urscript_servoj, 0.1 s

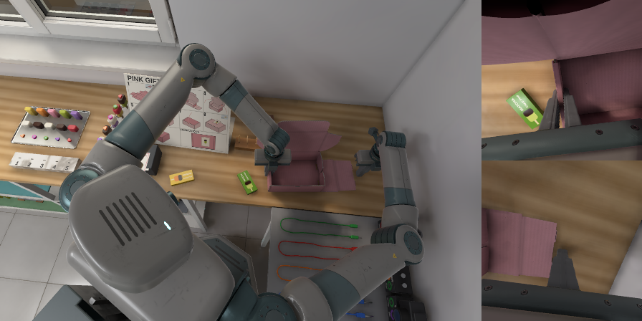R joints 67 32 -69 62 69 -88 -8, 742 -320 22, 0 0 -100, 57 -82 0, 0. L joints 96 8 -123 102 90 -57 126, 526 -11 32, -1 0 -100, 57 -82 0, 9. Torso joints 731. Base. Camera 107 -161 1056, 35 24 -90, 57 -82 0
servoj([1.1699, 0.5625, -1.2098, 1.0799, 1.2093, -1.5284, -0.1468]) # right
rq_move(255) # right
servoj([1.6831, 0.1426, -2.1553, 1.7717, 1.5771, -0.9880, 2.1985]) # left
rq_move(237) # left
set_torso([0.731])
set_base([0.000, 0.000, 0.0000])

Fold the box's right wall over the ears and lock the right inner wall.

servoj([1.1573, 0.5622, -1.2090, 1.0788, 1.2049, -1.5183, -0.1346]) # right
servoj([1.6783, 0.1406, -2.1567, 1.7650, 1.5767, -0.9879, 2.1945]) # left
rq_move(255) # left
set_base([0.000, 0.000, -0.0001])
